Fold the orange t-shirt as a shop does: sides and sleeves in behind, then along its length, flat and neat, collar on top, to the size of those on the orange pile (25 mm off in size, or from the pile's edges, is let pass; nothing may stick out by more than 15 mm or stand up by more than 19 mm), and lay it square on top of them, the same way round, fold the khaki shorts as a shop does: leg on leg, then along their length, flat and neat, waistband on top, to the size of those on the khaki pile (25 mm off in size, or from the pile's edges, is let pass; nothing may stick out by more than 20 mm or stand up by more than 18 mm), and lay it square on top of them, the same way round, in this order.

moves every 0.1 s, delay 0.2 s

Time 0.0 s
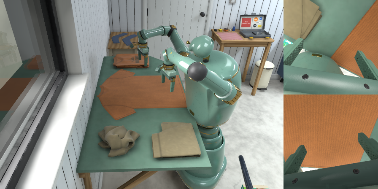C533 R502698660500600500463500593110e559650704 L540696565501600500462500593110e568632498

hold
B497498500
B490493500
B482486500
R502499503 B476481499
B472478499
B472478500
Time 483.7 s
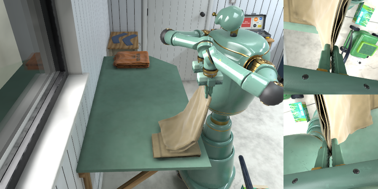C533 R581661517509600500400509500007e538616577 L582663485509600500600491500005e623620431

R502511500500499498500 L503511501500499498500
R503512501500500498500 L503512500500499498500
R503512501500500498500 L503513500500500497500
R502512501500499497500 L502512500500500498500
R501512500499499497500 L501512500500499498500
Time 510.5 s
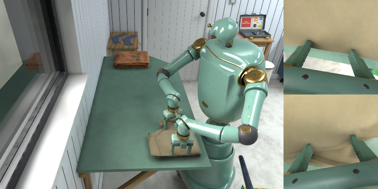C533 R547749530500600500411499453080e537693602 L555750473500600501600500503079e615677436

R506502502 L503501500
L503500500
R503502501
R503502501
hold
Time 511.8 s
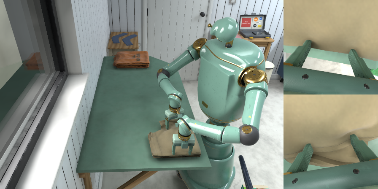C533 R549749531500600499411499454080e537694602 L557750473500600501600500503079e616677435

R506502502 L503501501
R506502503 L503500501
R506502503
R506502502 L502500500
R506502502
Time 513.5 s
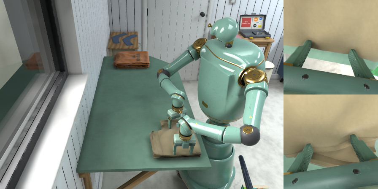C533 R554749532500600499411499454080e537694603 L558750473500600501600500503079e617677435

R505502502501500500506 L503505500500500500506
R505502503 L504505500
R505502503500499500506 L505504500499500500507
R506502503 L506504500
R505502503501500499505 L507505500500500500506
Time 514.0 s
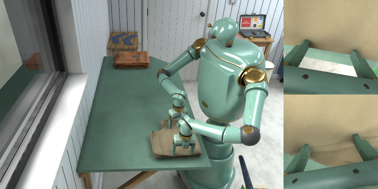C533 R555749533499600500411499454090e538694603 L558750473500600501600500504088e617677435

R505502503 L507505500
R505502502501500500506 L507505500500501500506
R505502502 L507505500
R504502502500500500505 L507504500499500500507
L506504500
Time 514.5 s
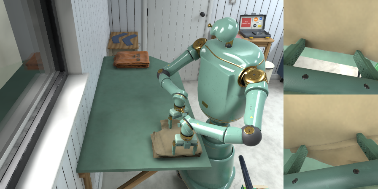C533 R557749534500600500411500454105e538695603 L560750473500600501600500504103e619677434

R502502502 L505505500
R502502501
R502502501
hold
hold
hold
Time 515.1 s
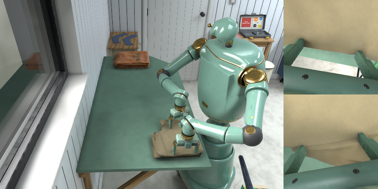C533 R558749534500600499411499453110e538695604 L561750473500600501600500504108e619677434

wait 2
L501504500
L500504499
L499505499
L498504499
L497504499
L495504499
L494504499
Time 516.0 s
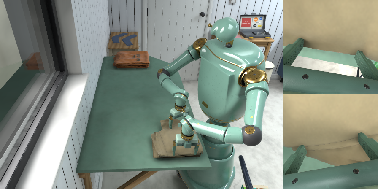C533 R558749534500600499411499453110e538695604 L561750473501600501600499504109e619677434

L494504499
L494504499
L494504500
L494504500
hold
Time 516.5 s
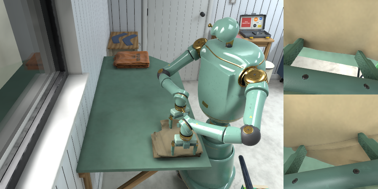C533 R558749534500600499411499454110e538695604 L559750473501600501600499504110e617677435

L496504500
hold
hold
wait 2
L497504499500500501500
R501499501 L498501500
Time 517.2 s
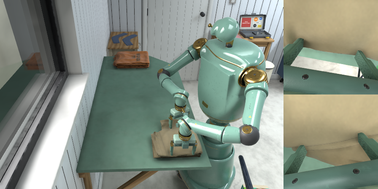C533 R558749534500600499411499454110e538695604 L558750473501600500600499504110e616677436

R501496501 L499497500
R500493501 L500494500
R500491501 L500490500
R501489500 L501489500
R501488500500499500490 L500490500500500501490
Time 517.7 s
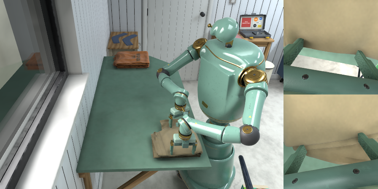C533 R558746535500600500411500454110e537694604 L558749473501600501600499504110e616677435

R502487501501498500500 L496490499
R502487501501496500486e497494498 L491491499500500500490
R504486502500495500500 L485491499
R506485502500495500490 L480491498499500500490
R506485502501495500500 L477492499
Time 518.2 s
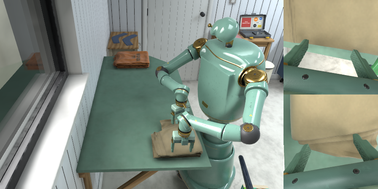C533 R559740535500600500413500451090e535690602 L556744473500600501600500504090e616674435

R507485501501495500490 L476493499500500501487
R508484501500495500500 L476494499
R508483501500495500490 L476495499500500501486
R508483501500494499500 L475494500
R508483501501494500490 L475495500500500500487
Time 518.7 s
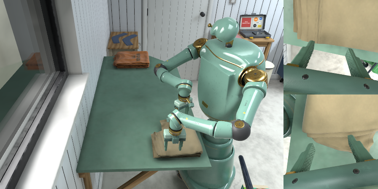C533 R562731535500600500419500442061e532684600 L542740472499600500600501504054e607673439

R508485501501494500500 L478496500
R507489500500494500500 L483497500
R504494500 L491498500
Re501503500 L497499500
hold
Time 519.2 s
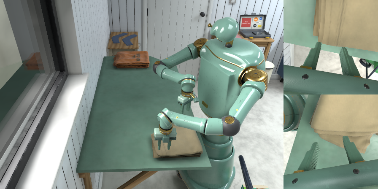C533 R566723535500600500426500433050e530677597 L531738471500600500600500504040e598672445

hold
L501505501
L502511501
L502515500
L502517500
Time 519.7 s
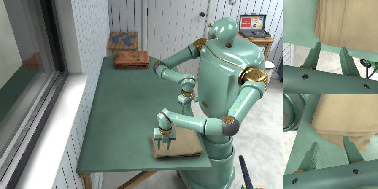C533 R566723536500600500425500433050e530678597 L530739471499600500600501504040e597673445

L503518500
L503517500
L502515500499501500500
L501511500
L501506500500500500500
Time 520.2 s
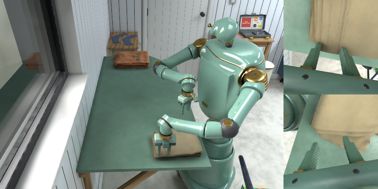C533 R566723536500600500425500433050e530678597 L532749471500600500600500503040e598677447

hold
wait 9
L500501501
L499501501
L497502500
L496502500
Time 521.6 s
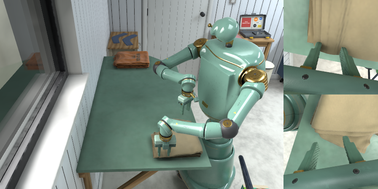C533 R566723536500600500425500433050e530678597 L532750471499600500600501503040e598679447

L495501500
R500500500 L495501500
L495502500
L495502500
L495501500
